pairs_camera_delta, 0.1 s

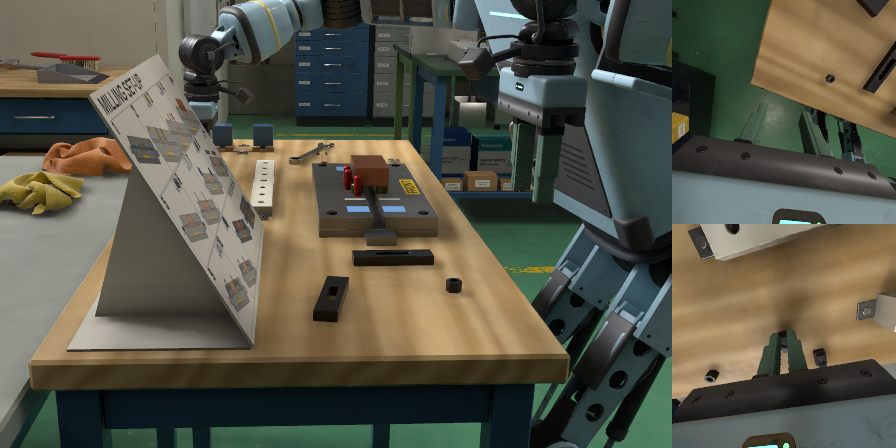R -258 -123 1564, -2 95 30, 5 30 -95, 11. L 213 -42 864, -2 96 29, -21 -29 93, 44. Base. Camera 375, 2 -95 -30

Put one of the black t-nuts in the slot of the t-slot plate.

R: position x=+0 y=-4 z=-1 rotation rx=-0.1 ry=-0.1 rz=+0.0 grip=-11 | L: position x=+0 y=+0 z=+0 | base forward=+0 left=+0 turn_left=+0.0
